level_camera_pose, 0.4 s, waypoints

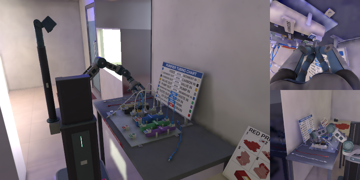R 52 608 1662, 54 65 -54, 84 -43 33, 7, tips 0 -10 159, 12 0 158, 0 16 158, -15 0 158. Base. Camera 728, -1 32 95, 100 2 0
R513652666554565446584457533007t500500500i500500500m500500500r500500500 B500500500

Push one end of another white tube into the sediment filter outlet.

R513652666554565447584457533000t500513494i485500493m500485493r515500493
